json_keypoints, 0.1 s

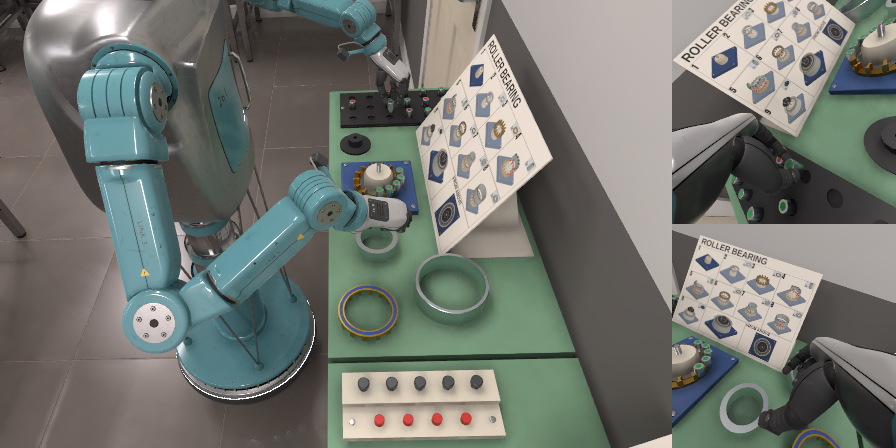R 419 -225 976, 0 42 -91, 100 0 0, 42, tips 15 7 124, 15 86 125, 7 44 74. L 480 259 915, 0 0 -100, -89 45 1, 4, tips 15 -32 124, 16 -58 125, 6 -44 69. Base. Camera 357 -808 1637, -3 67 -75, 100 0 -4
{"right": {"points": [418.8, -275.9, 1084.4, 387.8, -225.0, 975.7, 450.1, -224.9, 975.9], "thumb": [14.8, 7.3, 124.3], "index": [14.8, 85.7, 125.3], "middle": [6.6, 43.7, 74.2]}, "left": {"points": [480.8, 258.5, 1034.9, 469.4, 264.3, 915.0, 491.0, 253.5, 914.9], "thumb": [15.4, -31.6, 124.0], "index": [15.8, -57.8, 125.1], "middle": [6.5, -43.7, 69.1]}, "base": [0.0, 0.0, 0.000]}

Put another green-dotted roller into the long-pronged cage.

{"right": {"points": [418.8, -276.2, 1084.3, 387.8, -225.2, 975.6, 450.1, -225.1, 975.8], "thumb": [14.8, 7.4, 124.3], "index": [14.7, 85.9, 125.3], "middle": [6.6, 43.9, 73.7]}, "left": {"points": [479.6, 222.4, 1058.9, 469.9, 226.9, 939.0, 488.1, 218.5, 938.9], "thumb": [18.4, -57.3, 113.9], "index": [20.9, -33.8, 114.1], "middle": [6.4, -43.6, 67.0]}}
